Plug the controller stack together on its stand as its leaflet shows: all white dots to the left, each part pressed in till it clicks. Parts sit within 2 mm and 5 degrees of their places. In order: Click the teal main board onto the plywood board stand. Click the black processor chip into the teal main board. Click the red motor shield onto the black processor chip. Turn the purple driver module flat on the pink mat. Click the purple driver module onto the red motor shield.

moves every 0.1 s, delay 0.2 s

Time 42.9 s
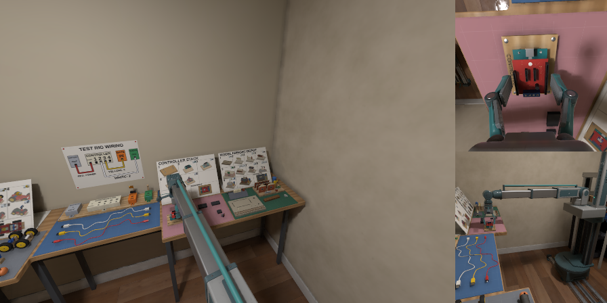C523 R426693468499600500465500594064e438636446

R532488504499511495500
R549495505499517492500
R563502506499522491471
R569507507499524490500
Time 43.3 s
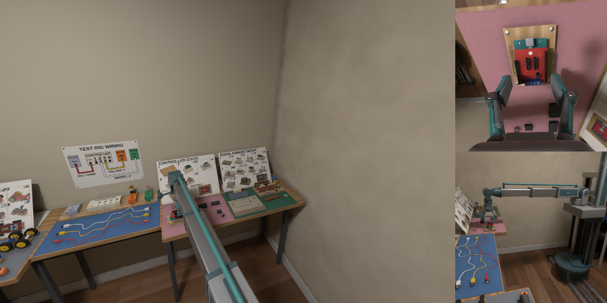C523 R435689469504600498476503597064e444632447

R571508507499525489500
R571508508499525488500
R571508508499525488500
R570509508500525488500
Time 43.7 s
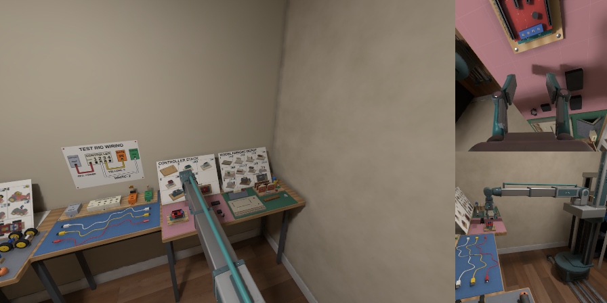C523 R459691472515599494505505600035e460635452

R567508507500524489500
R561507506500521490500
R549505505500517492500
R535504504500512493500
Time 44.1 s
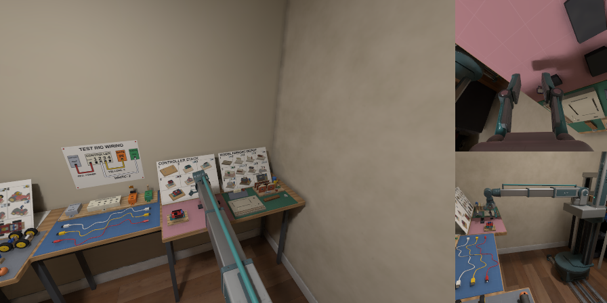C523 R480694474525596489531503595035e475639457

R521502502500507496500
hold
R504500500500501499500
hold
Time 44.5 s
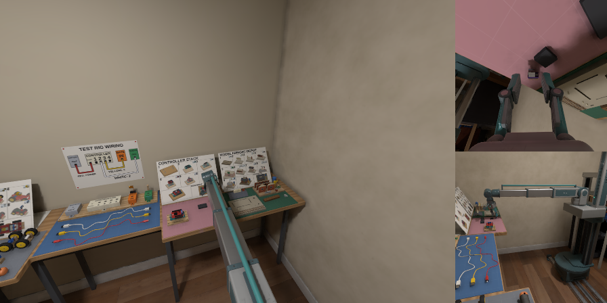C523 R491695475529594485544500590035e482640460

hold
hold
hold
hold
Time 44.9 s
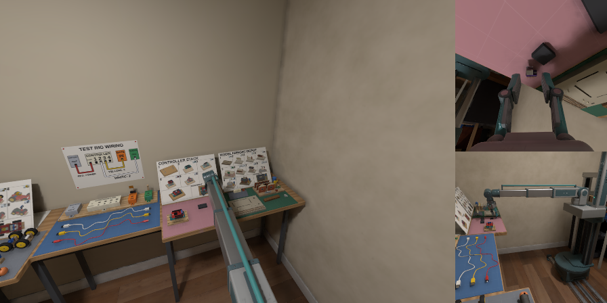C523 R492695475530594485544500590035e481640460

R501504500
R502508499
R504514498
R504517498
R504516498
R503511499
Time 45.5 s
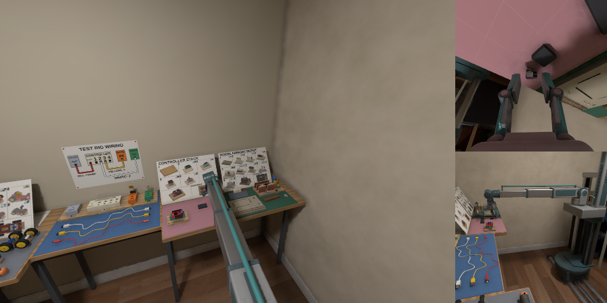C523 R493699475530594485544500590035e482644459

R502505499
R501502499500500500471
hold
hold
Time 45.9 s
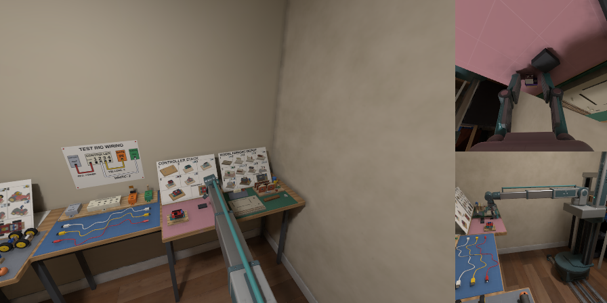C523 R494701475530594485544500590035e483646459

hold
hold
hold
R500499500
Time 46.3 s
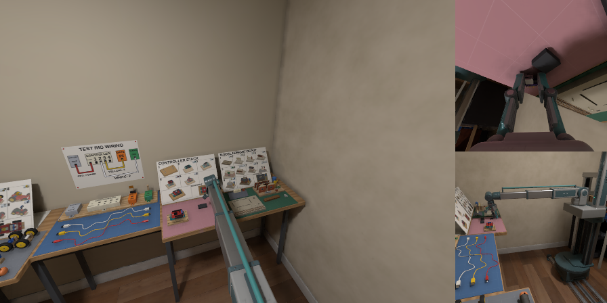C523 R494702474530594485544500590021e483647459

R500495500
R498490500500499502500
R494486500497496507500
R489485499494492514500
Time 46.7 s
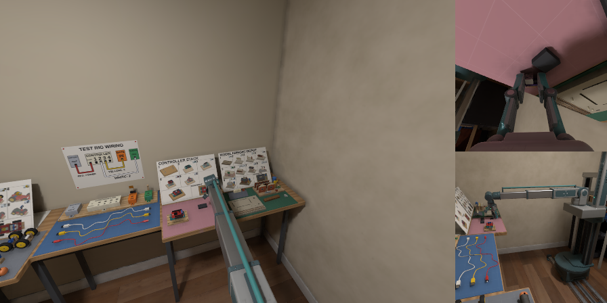C523 R493700474529595485544501590021e483645459

R482487499489488522500
R475490498486484529500
R471492499486481535500
R470493498487480539500
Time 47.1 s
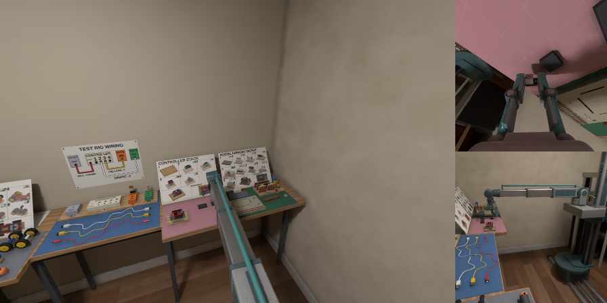C523 R488696474511597477531518593021e488640462

R470495498490480541500
R470497498492480541500
R470500498495481542500
R470502497497483543500
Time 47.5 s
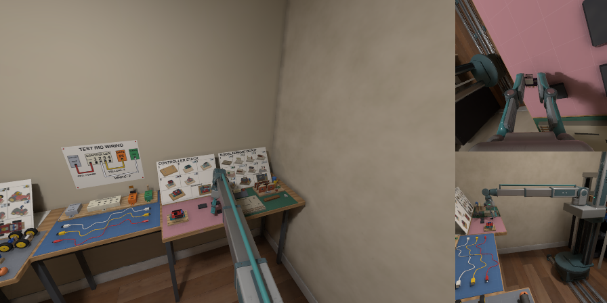C523 R476694473471587461489537592021e497642470

R470505497500485544500
R470506497503486544500
R471509497505488543500
R474509497505491540500
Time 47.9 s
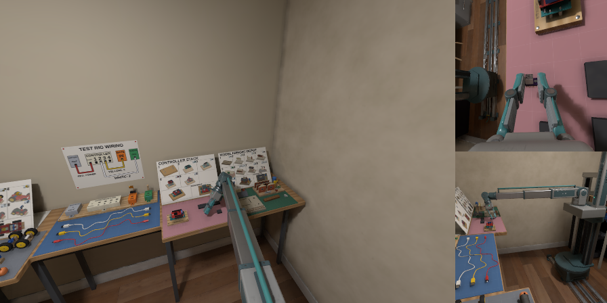C523 R467695472443568453459527587021e503654474

R480512498504494531500
R487513499503496521500
R493513499502498511500
R497511499501499505500
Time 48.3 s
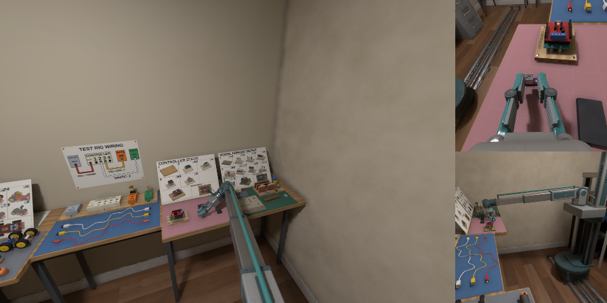C523 R459699471425542450445502583021e506670475

R499507500
hold
hold
hold
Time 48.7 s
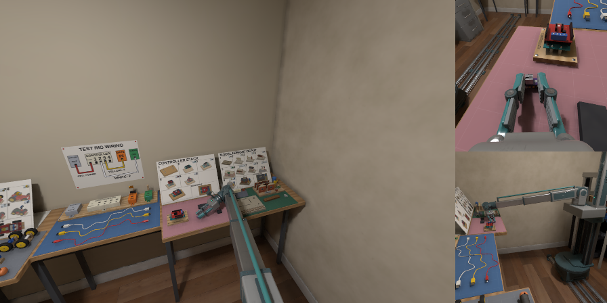C523 R459701471424540449445500583021e506674475

R500501500500500500513
hold
hold
hold
hold
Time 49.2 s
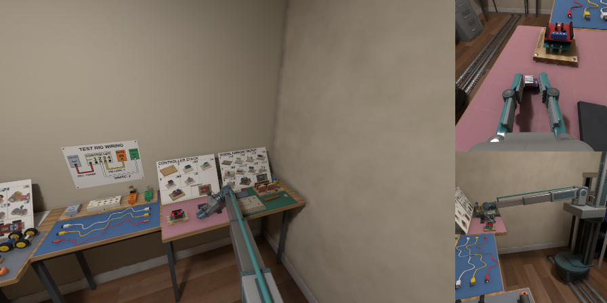C523 R459702471424540449445500583034e506674475

hold
R501498501
R504495503
R510490506501500499500
R515484510501500498500
R515482510503500492500
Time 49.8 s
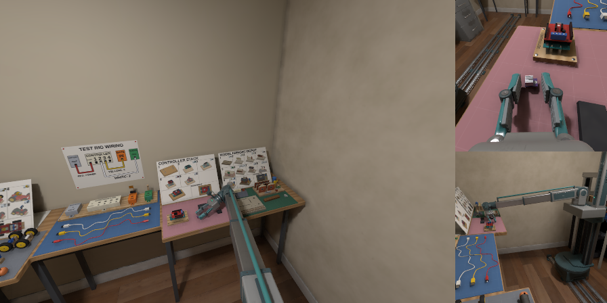C523 R460701472424540449445500583034e507673476

R510485506507500483500
R502489500511499473492
R495493496515499467500
R491496494519499464500
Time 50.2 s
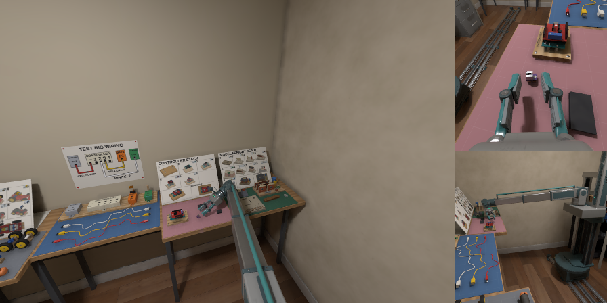C523 R464695474429552452445502583034e506660476

R490497493521499464500
R490497492523499465500
R490498492525498467500
R491498492524498470500
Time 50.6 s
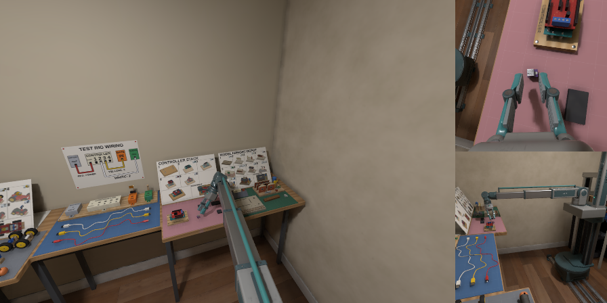C523 R461694472459585466446507584026e488643465

R492499493521498475500
R493499495517498481500
R495500497512499487500
R497500498507499492500
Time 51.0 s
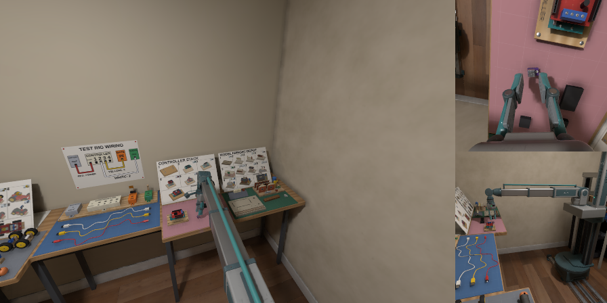C523 R458693470491599491446502584026e470637450

hold
hold
hold
hold
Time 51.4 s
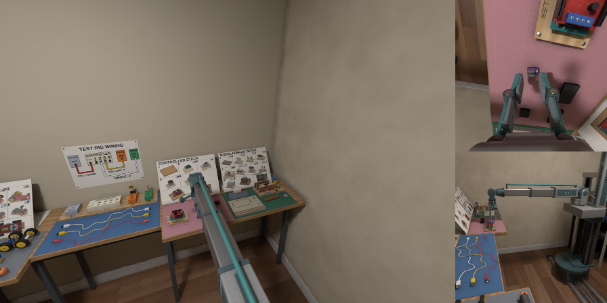C523 R457693469500600500445500583026e466636446

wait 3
R500504500
R500508500
R500514500
R500517500501499500500
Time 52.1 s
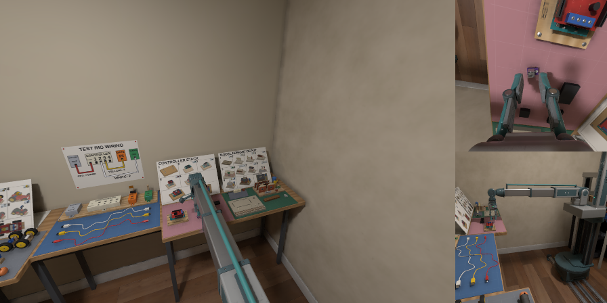C523 R457694469500600500445500583026e466637446

R500515500
R500511500
R500506500500500500500
R500503500500500500480
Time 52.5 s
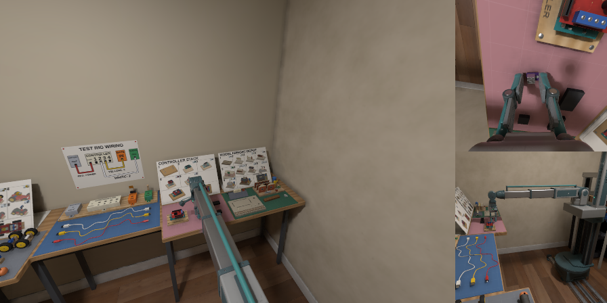C523 R457700469500600500444500583026e466642445

hold
hold
hold
hold
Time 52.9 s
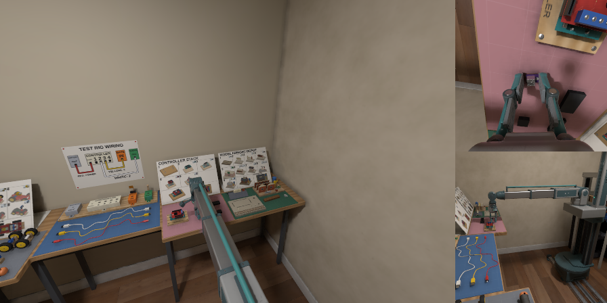C523 R457700469500600500444500583013e466642445

hold
R500499500
R500495500
R499490500500499500500
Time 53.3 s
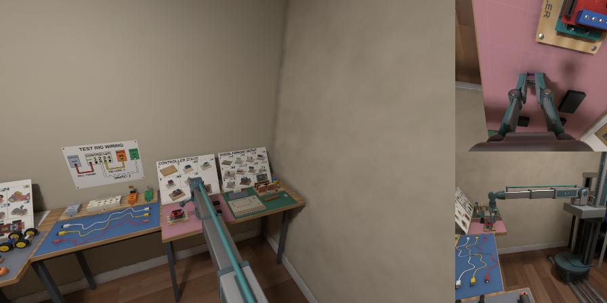C523 R457700469500600500444500583013e466642445

R493486499500492500500
R485484499500484500500
R475482499500472500500
R468479499500463500500
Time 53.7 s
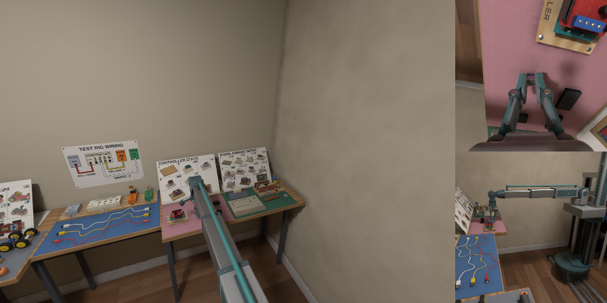C523 R455696469500600500438500578013e464639445

R461476498500455500500
R456475497500450500500
R453474497500447500500
R453474497500447500500
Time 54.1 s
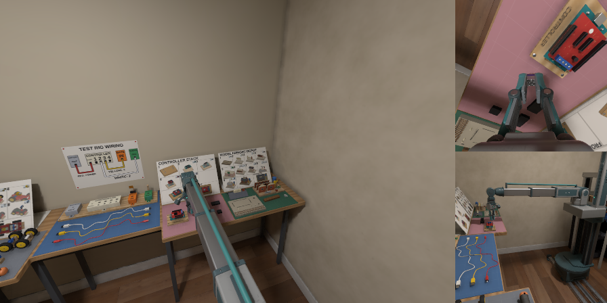C523 R441687468500600501405500532013e453632445

R457479498500451500500
R463486498500458500500
R474500499500470500500
R484513499500481500500
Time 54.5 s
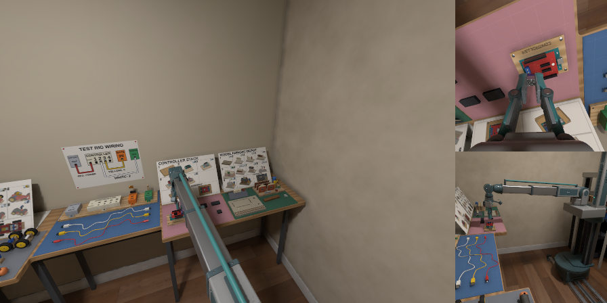C523 R428681467500600500402500482013e440625445

R493520500
R497518500
R499511500500499500500
hold
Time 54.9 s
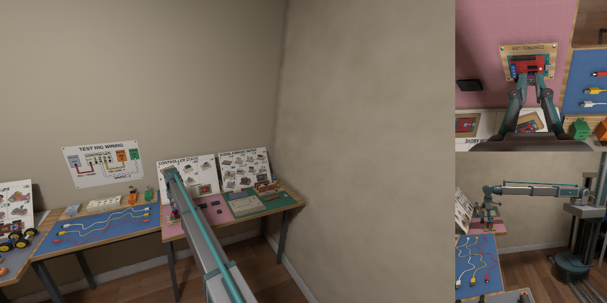C523 R424686467500600500406500465013e436629445

hold
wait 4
R500503499
R501505499500500499500
R501508499
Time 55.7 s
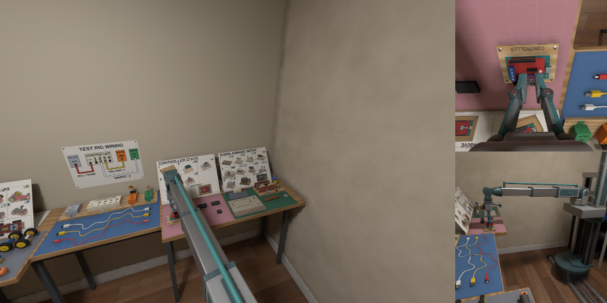C523 R424687467500600500406500465013e436631445

R500508500
R500510500
R500512500
R500512500
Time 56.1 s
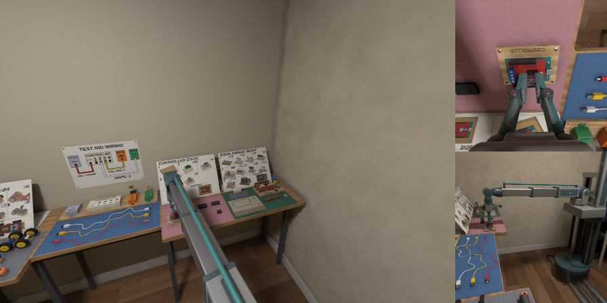C523 R424689467501600501406501465013e435632445

hold
R500505500
R500503500
R500501500
R500499500
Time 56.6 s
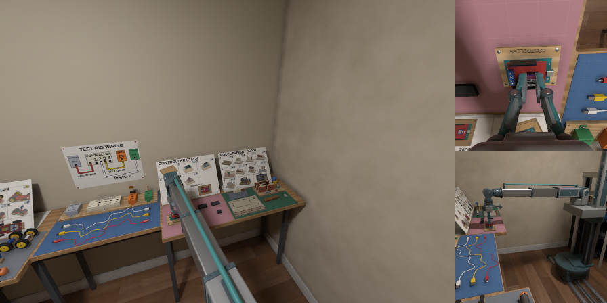C523 R424690467500600501406501465013e435634445

hold
hold
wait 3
R500499500500500500512
hold
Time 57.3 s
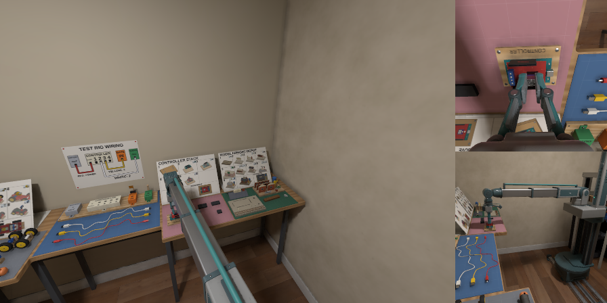C523 R424690466501600500406501465013e435633444

hold
hold
hold
hold
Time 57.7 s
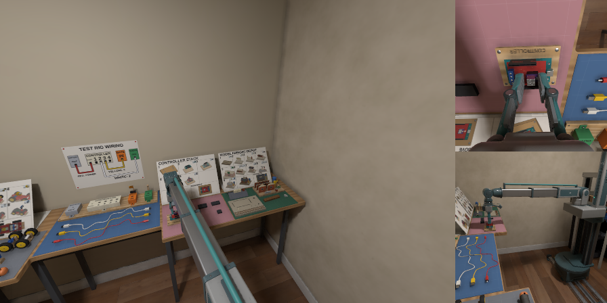C523 R424690467501600500406501465025e435633444

R500497499
R500494500
R500486499
R501476498
R502466494500500500540
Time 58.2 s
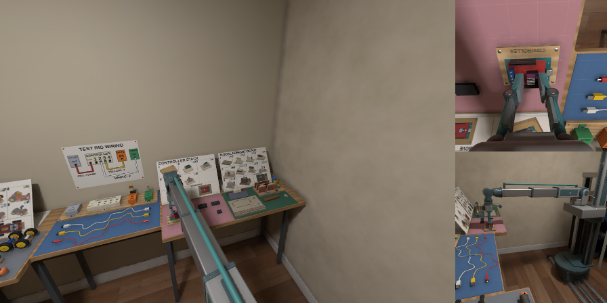C523 R424688466501600500406501465025e435631444

R505457490500500500540
R507455486500500500540
R508458485500500500538
R507467487
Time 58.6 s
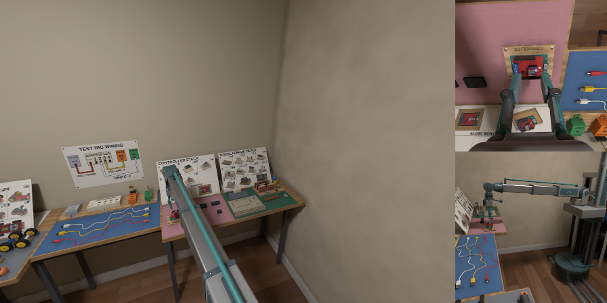C523 R426673463501600501406501465051e437619442

R505478491
R503487495
hold
R500498499
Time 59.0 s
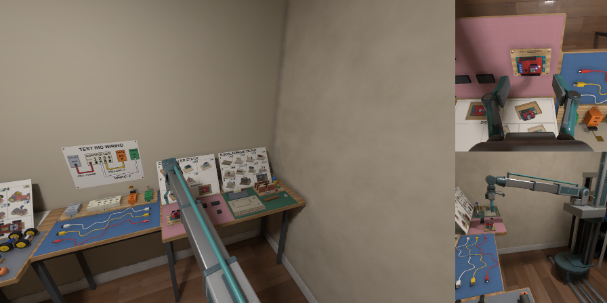C523 R427665460501600501406501465070e439611438

hold
hold
hold
hold
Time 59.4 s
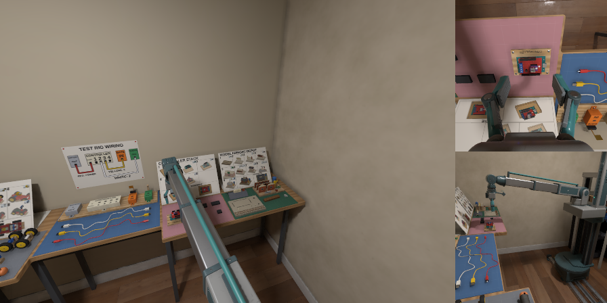C523 R427665460501600500406501465070e439611438

hold
hold
hold
hold
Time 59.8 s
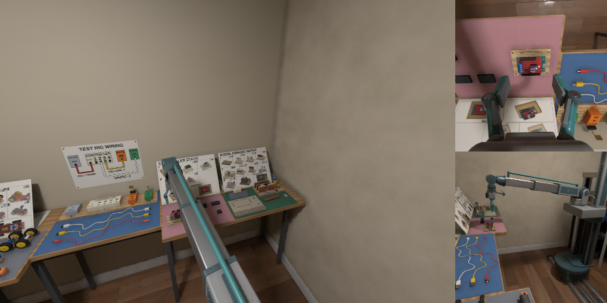C523 R427665460501600500406501465070e439611438

done
